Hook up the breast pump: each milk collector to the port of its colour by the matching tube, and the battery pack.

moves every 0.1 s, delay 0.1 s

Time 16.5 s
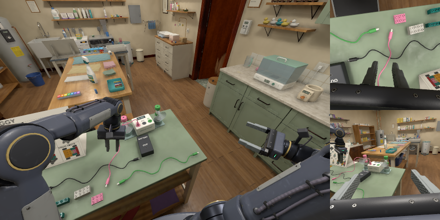C539 R585601342423507563563498578110e584541276 L437633336486595473402482490030e435545280

L485533469479506488500
L490531477484504491500
L492528484489503494500
L494523489494502496500
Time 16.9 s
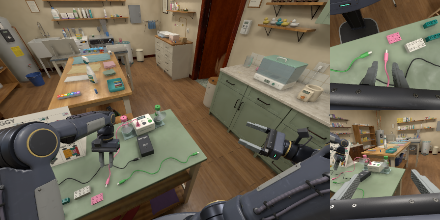C539 R585601342423507563563498578110e584541275 L432647324497585447400497501030e428553289

L497513493497501498500
L499504497499500499500
hold
hold
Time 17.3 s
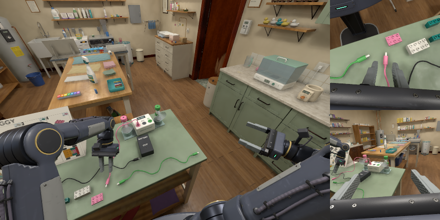C539 R585601342423507563563498578110e584541275 L431652322499582443400501502030e426557292

L498510493
L497521487
L497525486500499501500
L498522489
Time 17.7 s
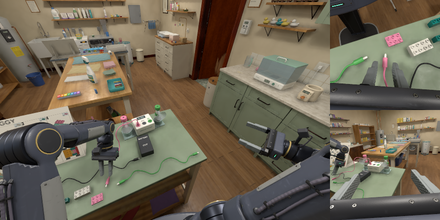C539 R585601342423507563563498578110e584541275 L430657319499582443400500502030e426558292

L499519492
L499516495
L499511498
L500506498
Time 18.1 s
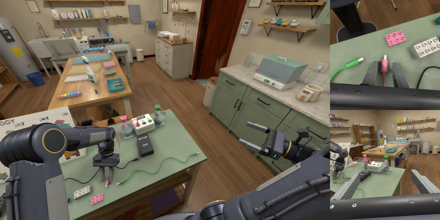C539 R585601342423507563563498578110e584541275 L430665316499582443400500501030e425561295

L500502499
hold
L499500499501500500470
hold
hold
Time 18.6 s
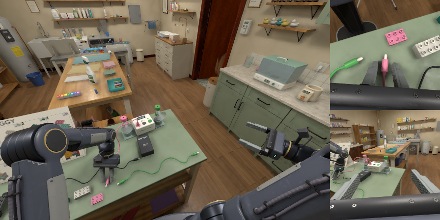C539 R585601342423507563563498578110e584541275 L430667316499583444400500501030e425562295

hold
hold
hold
hold
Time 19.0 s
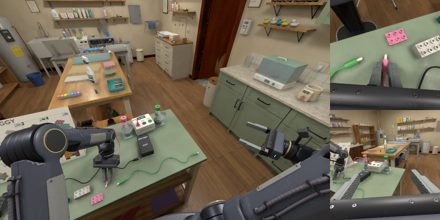C539 R585601342423507563563498578110e584541275 L430667316499583444400499501013e425561295

hold
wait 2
L500487502
L500473505
L501460508
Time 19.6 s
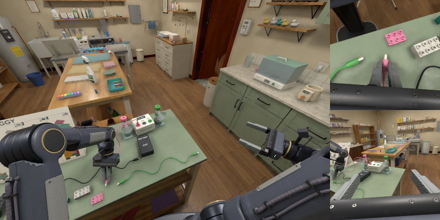C539 R585601342423507563563498578110e584541275 L430663317499583444400499501012e425561294

L501453511
L502451516500500499500
L502451520502500499500
L502454526510501498500
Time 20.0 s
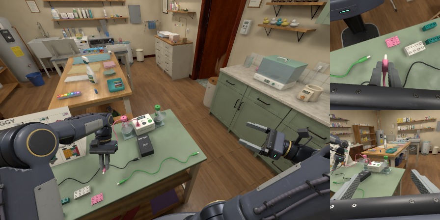C539 R585601342423507563563498578110e584541275 L431644323500583445400500501012e426555289

L503457532518502496500
L504462538524502494500
L504467543527502494500
L504472547529502494500
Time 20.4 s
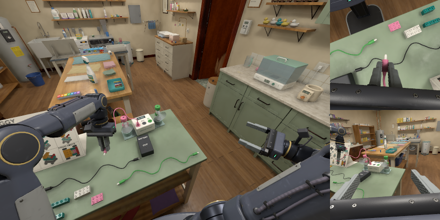C539 R585601342423507563563498578110e584541275 L432626338504595469400506504012e426549282

L504476549530502495500
L504482549530502496500
L505486549530502496500
L504491547530502496500
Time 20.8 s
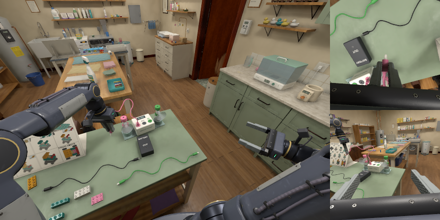C539 R585601342423507563563498578110e584541275 L434617360510599511401509511012e424545276

L504493546531502497500
L503496543531502498500
L503498540530502498500
L503501537529501498500
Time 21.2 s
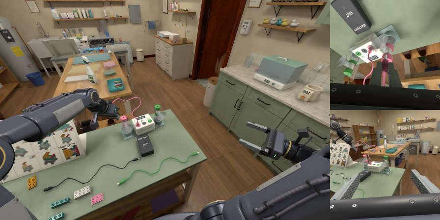C539 R585601342423507563563498578110e584541276 L436614379515584552402506518012e421544273

L502503532528501499500
L502503524523501500500
L501503516516500500500
L500503508509500499500
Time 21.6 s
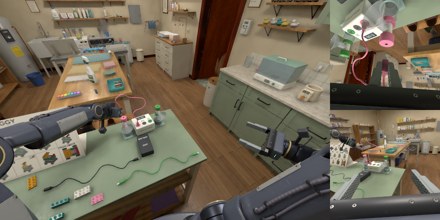C539 R585601342423507563563498578110e584541275 L438615392517560578402500521012e418547275

hold
hold
hold
L499500499
L499502499
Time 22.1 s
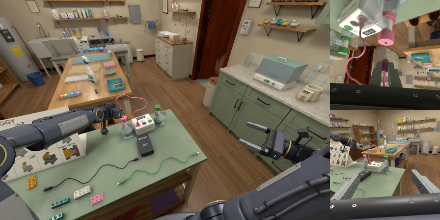C539 R585601342423507563563498578110e584541275 L438616394517556581402500521012e416549276

L500504499
L500505499
L500505499
L500505498
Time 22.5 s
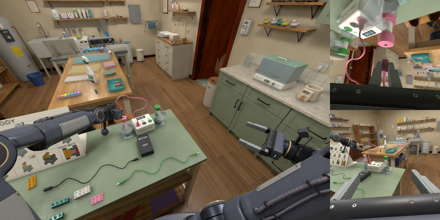C539 R585601342423507563563498578110e584541275 L438617394517556581402500521012e416549277

L500506498
L500506498
L500505499
L500504499
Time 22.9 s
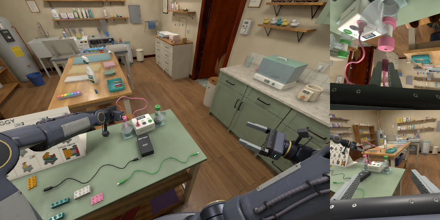C539 R585601342423507563563498578110e584541275 L438620394517556581402500521012e416550278

L500504499
L499504498
L499504498
L500504499
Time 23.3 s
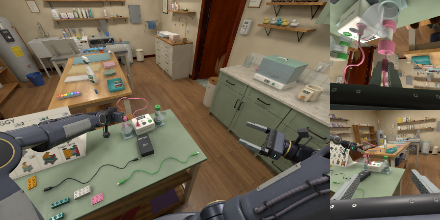C539 R585601342423507563563498578110e584541275 L438622394517556581402500521012e416550279

L500504499
L499504499
L499506498
L499507498
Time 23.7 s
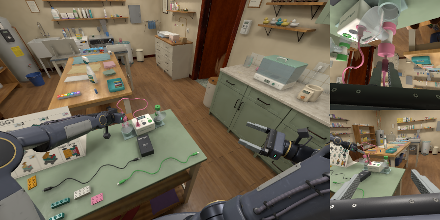C539 R585601342423507563563498578110e584541275 L438624394517556581402500521012e415551280

L499508498
L499508498
L499510498
L499511498
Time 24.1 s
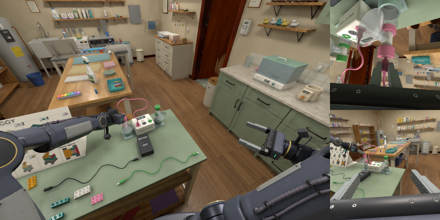C539 R585601342423507563563498578110e584541276 L438625394517555582402500521012e415552281

L499512498498500500500
L499510499
L499508498
L499506498
